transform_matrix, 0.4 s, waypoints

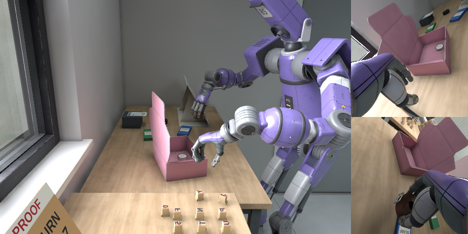R 355 -311 132, 14 -15 -98, 72 69 -1, 52, tips 16 13 124, 21 79 125, 3 79 125, -13 73 122. L 560 217 143, 8 -13 -99, -53 84 -15, 32, tips 15 -23 125, 21 -70 126, 4 -70 125, -12 -71 122. Base. Camera 945 968 569, -32 -90 -31, -95 33 2
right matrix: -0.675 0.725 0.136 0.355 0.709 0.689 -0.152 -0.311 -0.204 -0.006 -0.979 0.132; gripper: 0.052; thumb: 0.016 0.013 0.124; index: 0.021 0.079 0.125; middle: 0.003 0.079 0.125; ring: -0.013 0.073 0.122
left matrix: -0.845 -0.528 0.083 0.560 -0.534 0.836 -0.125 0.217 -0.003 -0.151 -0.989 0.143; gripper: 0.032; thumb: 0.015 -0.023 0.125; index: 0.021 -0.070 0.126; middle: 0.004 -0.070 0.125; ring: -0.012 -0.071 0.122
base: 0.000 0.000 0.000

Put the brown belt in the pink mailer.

right matrix: -0.821 0.545 0.173 0.424 0.533 0.839 -0.112 -0.248 -0.206 0.000 -0.979 0.138; gripper: 0.037; thumb: 0.016 0.027 0.123; index: 0.020 0.070 0.124; middle: 0.004 0.073 0.124; ring: -0.013 0.072 0.122
left matrix: -0.846 -0.527 0.083 0.560 -0.534 0.836 -0.127 0.218 -0.003 -0.152 -0.988 0.142; thumb: 0.015 -0.023 0.124; index: 0.021 -0.070 0.125
